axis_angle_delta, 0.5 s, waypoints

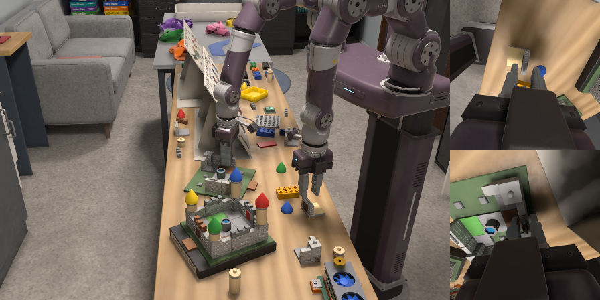R 460 -88 42, -1 0 -100, -67 -74 0, 23. L 350 205 74, 0 0 -100, 100 -7 0, 28. Base. Camera 974 1058 770, -35 -80 -48, -91 40 0

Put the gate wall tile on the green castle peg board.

right position: 2.1 1.9 4.7; rotation: -0.13 -0.08 -0.99 3.4; gripper: 3.4
left position: -0.1 0.0 -3.6; rotation: 0.48 -0.86 0.19 0.3; gripper: 1.8
base: 0.0 0.0 0.0
